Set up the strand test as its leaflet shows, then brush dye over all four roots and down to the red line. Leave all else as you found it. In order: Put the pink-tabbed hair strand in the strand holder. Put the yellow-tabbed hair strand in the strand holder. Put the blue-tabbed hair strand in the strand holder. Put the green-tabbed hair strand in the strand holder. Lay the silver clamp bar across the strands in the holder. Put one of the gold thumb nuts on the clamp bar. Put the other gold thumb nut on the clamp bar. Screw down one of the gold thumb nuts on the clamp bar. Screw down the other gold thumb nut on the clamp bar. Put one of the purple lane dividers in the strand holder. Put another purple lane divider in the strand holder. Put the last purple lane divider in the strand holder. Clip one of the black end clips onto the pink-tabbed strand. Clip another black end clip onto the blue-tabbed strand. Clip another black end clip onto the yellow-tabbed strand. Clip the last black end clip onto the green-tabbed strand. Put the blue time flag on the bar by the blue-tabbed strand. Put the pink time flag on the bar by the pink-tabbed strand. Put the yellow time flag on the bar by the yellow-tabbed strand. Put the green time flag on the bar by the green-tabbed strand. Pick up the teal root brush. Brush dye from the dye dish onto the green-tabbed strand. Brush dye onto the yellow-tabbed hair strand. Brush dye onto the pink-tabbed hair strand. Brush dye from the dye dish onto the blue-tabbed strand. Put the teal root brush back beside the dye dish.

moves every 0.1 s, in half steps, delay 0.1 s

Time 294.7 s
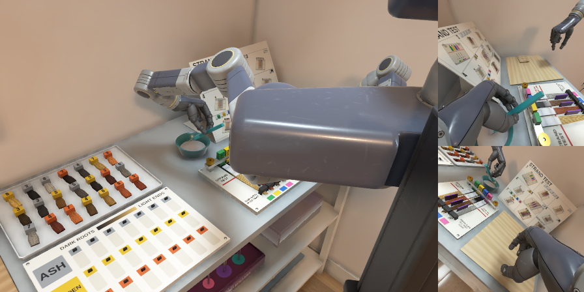C534 R598638488500600499419500559021t515522625i515572626m506543574r490540566l479539559e597621412 L494647489548582469442502418008t515467624i524444626m506443625r489457556l478458551e509580443

L498536500
L498528500
L500518500
L500510498
L502502498
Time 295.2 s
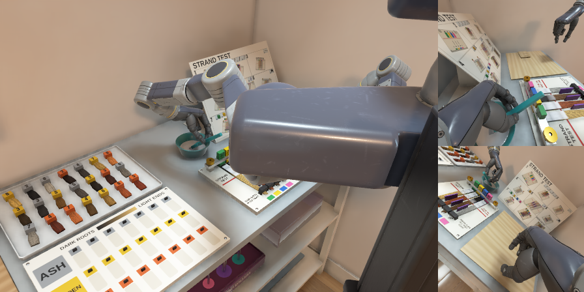C534 R598638488500600499419500559021t515522625i515572626m506543574r490540566l479539559e597621412 L493655489548582469442502418008t515467624i524444626m506443625r489457556l478458551e506586443

hold
L504488496
L504478496e502484502
L506472496e504478500
L506472494
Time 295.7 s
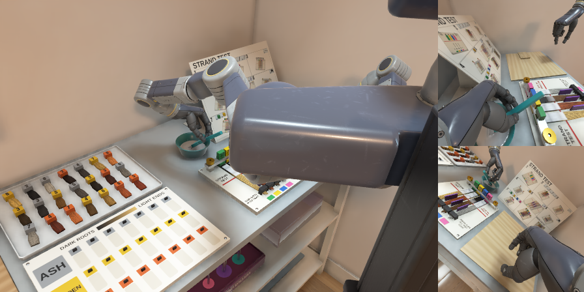C534 R598638488500600499419500559021t515522625i515572626m506543574r490540566l479539559e597621412 L494652489548582469442502418008t515467624i524444626m506443625r489457556l478458551e507582443

L504472494
L504474496
L504480496
L504486496
L502490498
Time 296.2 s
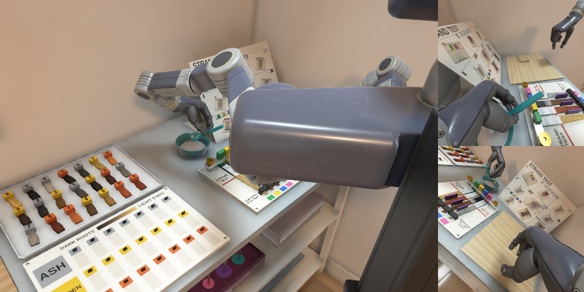C534 R598638488500600499419500559021t515522625i515572626m506543574r490540566l479539559e597621412 L495646488548582469442502418008t515467624i524444626m506443625r489457556l478458551e509579443

L504488498
L512478491500502500500
L525464485498504498500
L547452476498506498500e544462502
L565450467498508498500e560452499
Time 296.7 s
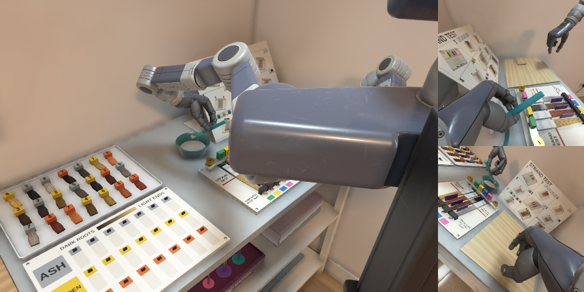C534 R598638488500600499419501559021t515522625i515572626m506543574r490540566l479539559e597621412 L500639486548581467440502420008t515467624i524444626m506443625r489457556l478458551e516573443

L580466460496510496500e570462497
L588486458496512496500e572476495
L590496458496514494500e574484491
L586502458496512494500e566488489
L572516463496510496500e554498492
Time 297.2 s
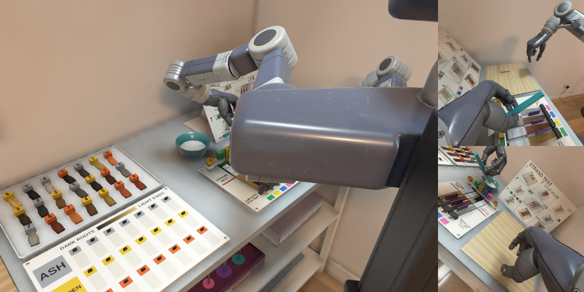C534 R598638488500600499419500559021t515522625i515572626m506543574r490540566l479539559e597621413 L523635475547578459432502426008t515467624i524444626m506443625r489457556l478458551e536565441

L557532471496508498500e538512496
L535546482498504498500e518526503
L516554491500502498500e500534508
L506544496
L502528498
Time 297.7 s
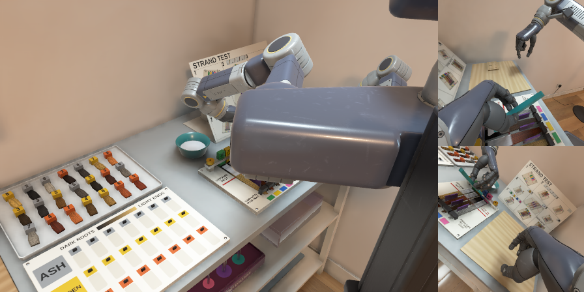C534 R598638488500600499419500559021t515522625i515572626m506543574r490540566l479539559e597621412 L532647470546577456429502429008t515467624i524444626m506443625r489457556l478458551e541570442

L502512496
hold
hold
hold
L498504500
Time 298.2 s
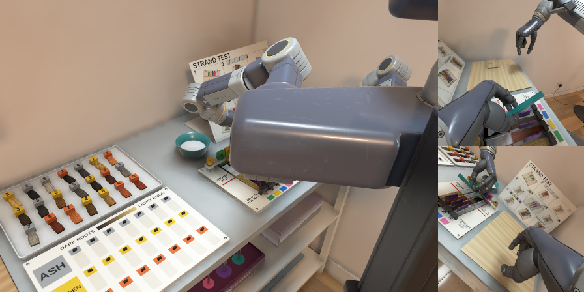C534 R598638488500600499419500559021t515522625i515572626m506543574r490540566l479539559e597621412 L532648470547577456429502429008t515467624i524444626m506443625r489457556l478458551e541572442

L496508502500502502500
L494514502
L496516502500500500500
L500510500
hold
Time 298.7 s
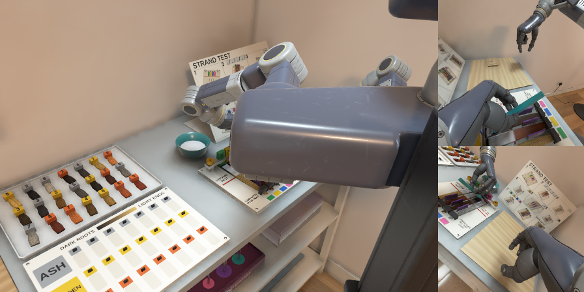C534 R598638488500600499419500559021t515522625i515572626m506543574r490540566l479539559e597621412 L531652471546577455429502430008t515467624i524444626m506443625r489457556l478458551e540575443

L509500488
L521500477
L529498471
L533498466t502483495e526486491
L531500467
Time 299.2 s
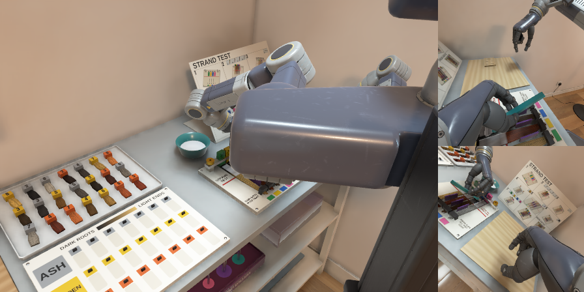C534 R598638488500600499419500559021t515522625i515572626m506543574r490540566l479539559e597621412 L536652465546577456429502430009t515467624i524444626m506443625r489457556l478458551e545572441

L527500469
L521500477
L513496487
L504482494
L500470498
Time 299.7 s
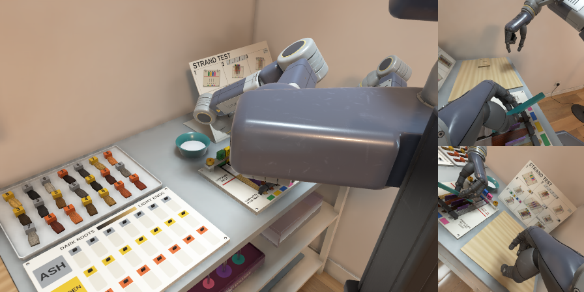C534 R598638488500600499419500559021t515522625i515572626m506543574r490540566l479539559e597621412 L541651461546577456429502430009t515468625i524445626m506443625r489457556l478458551e550570439

L500478500
hold
hold
hold
L488482501502500502500
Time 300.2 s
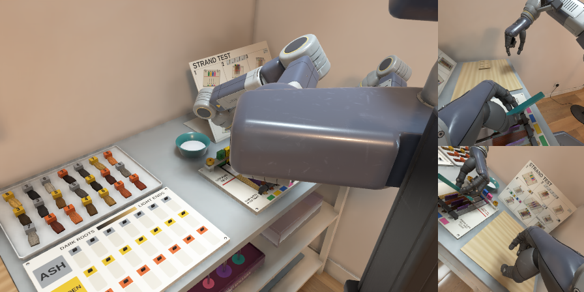C534 R598638488500600499419500559021t515522625i515572626m506543574r490540566l479539559e597621412 L541648461546577455429502430009t515468625i524445626m506443625r489457556l478458551e551568438

L472462507504500506500
L447444516508498510500e476466499
L425438525515498511500e464466502
L407454530517498515500e454488510
L399478533517498519500e447502514
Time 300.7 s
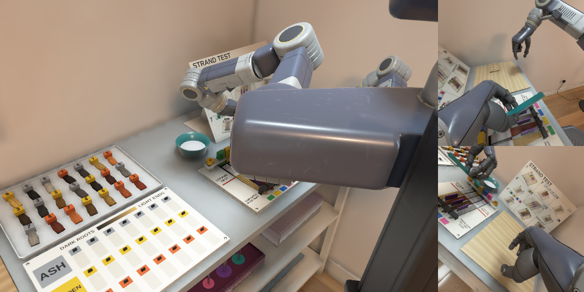C534 R598638488500600499419500559021t515522625i515572626m506543574r490540566l479539559e597621412 L523636467538585464430502429009t515468625i524445626m506443625r489457556l478458551e543562439

L395492535519498519500e441506515
L396496537519498519500e439514515
L395504535519498519500e437520513
L397516533519496519500e434526511
L397534535519496519500e432536509
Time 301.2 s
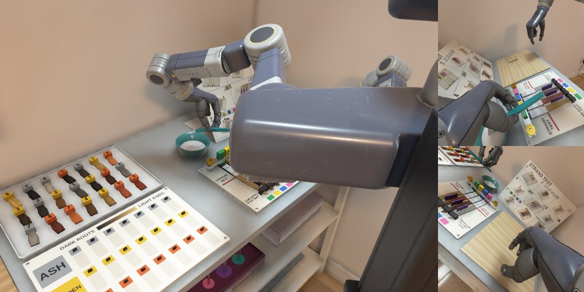C534 R598638488500600499419500559021t515522625i515572626m506543574r490540566l479539559e597621412 L493637478523595481431502427009t515468625i524445626m506443625r489457556l478458551e526566443

L397550535521498519500e426546507
L397560535521498519500e424550501
L397564535519496521500e426552495
L399566535519496521500e421558490
L405566532519498519500e421560482
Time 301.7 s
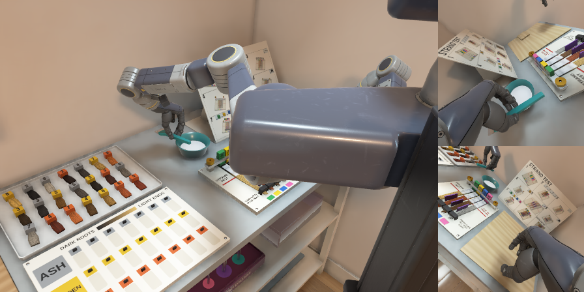C534 R598638488500600499419500559021t515522625i515572626m506543574r490540566l479539559e597621412 L463654489505600498433502426009t515468625i524445626m506443625r489457556l478458551e504580442

L423564526517498515500
L445558519513498511500
L470544509506498508500
L490528502504498504500
L500518500t502481494i498509496
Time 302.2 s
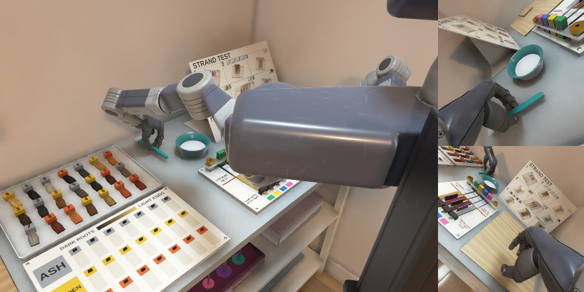C534 R598638488500600499419500559021t515522625i515572626m506543574r490540566l479539559e597621412 L449668494496600507434502425009t515468625i524445626m506443625r489457556l478458551e492592437

L502512498
L502508498
L502506498
L502504498
hold
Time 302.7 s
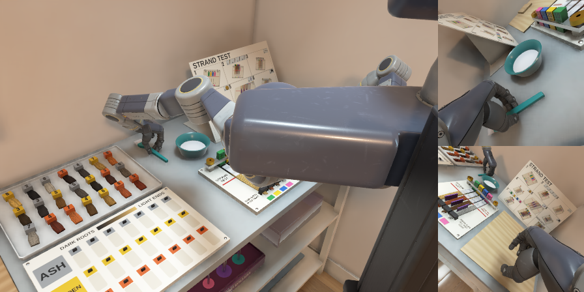C534 R598638488500600499419500559021t515522625i515572626m506543574r490540566l479539559e597621412 L448671495496600508434503425009t515467625i524444625m506443625r489457556l478458551e491594436

hold
Lt501491497i499505498m500504498
L504498498t501500500i500501500m500501500
Lt500502500i500499500m500499500
L502496496t500503500i500497500m500497500
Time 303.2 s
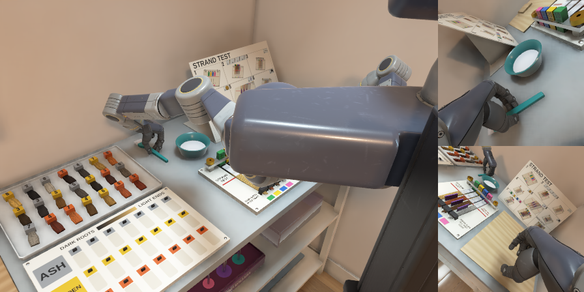C534 R598638488500600499419500559021t515522625i515572626m506543574r490540566l479539559e597621412 L449671495495600507434503425011t515469625i525443626m507442626r489457556l478458551e491594436

Lt500503500i500496500m500496500
L502490496t500507500i500490500m500491500r500501502l500501501
L506472490500498500500t501512500i500484500m500486500r501503503l501503503
L511454479500494500500t501509500r500502506l500501504e531460519
L518440461498490500500i499492500r500501504l501501503e551442524
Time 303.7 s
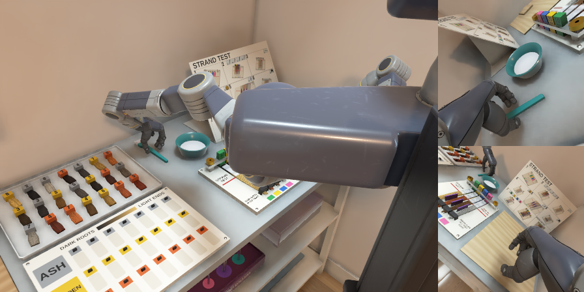C534 R597638488500600499419501559021t515522625i515572626m506543574r490540566l479539559e597621412 L449666492495600507435503424037t515480625i524428626m507428625r490460559l478460553e495588439

L527434443498484498500t500501500r500500503l501501506e563438523
L533428428496480498500r500500502e567430517
L538424412496476498500r500500502e568424509
L543420398496472496500r500500502
L547422388494470496500r500500502
